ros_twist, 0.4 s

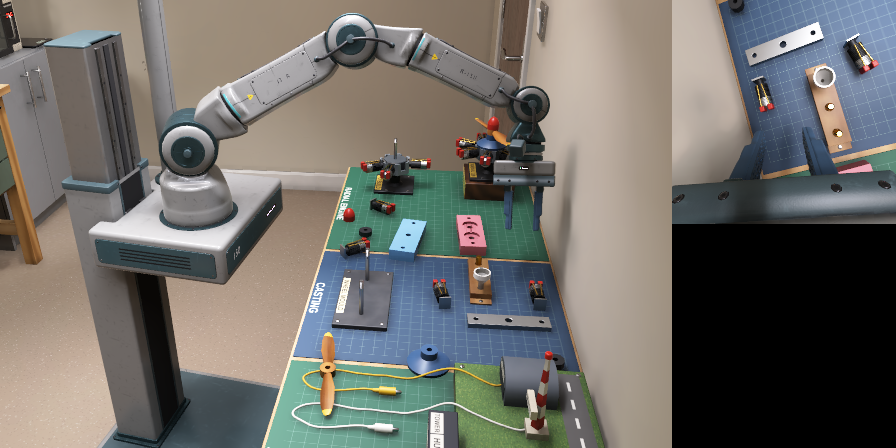R 724 45 926, 7 -36 -93, -99 6 -10, 40. Base. Camera 692 -1147 1530, -24 85 -47, 96 27 -1

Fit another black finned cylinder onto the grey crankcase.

twist: {linear: {x: 0.087, y: -0.137, z: -0.067}, angular: {x: -0.25, y: -0.05, z: 0.44}}
gripper: {position: 0.040}
cmd_vel: {linear: {x: 0.000, y: 0.000}, angular: {z: 0.000}}
